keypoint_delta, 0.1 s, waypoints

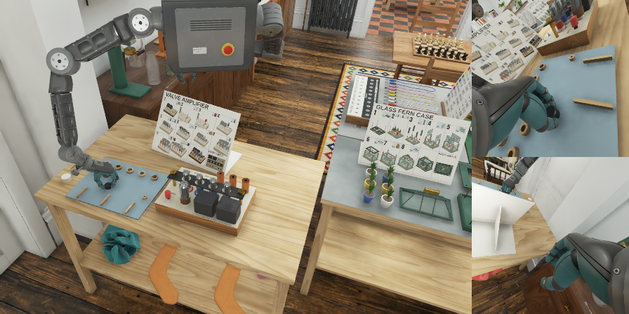R -230 882 1712, 1 100 0, -94 1 -34, 34, tips 15 22 125, 24 72 126, 7 71 126, -10 40 66. L -531 1093 1118, -1 100 -1, -91 -1 -41, 22, tips 15 -27 125, 24 -64 126, 6 -64 126, -10 -41 66. Base. Camera 1936, 2 63 77, 100 -3 0

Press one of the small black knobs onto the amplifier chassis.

R500501500500500500500500500t500499500i500500500m500500500r500500499 L500500501515499505485499491t501482494i498508497m500508496r500500497
